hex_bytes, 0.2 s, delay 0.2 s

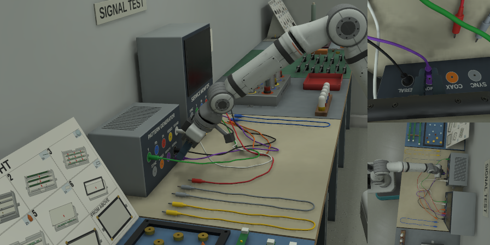R -47 571 1351, -55 81 20, -35 0 -94, 11. Camera 631, -2 33 94, 100 7 0

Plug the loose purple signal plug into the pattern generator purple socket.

7CD7FB829800800800FFF
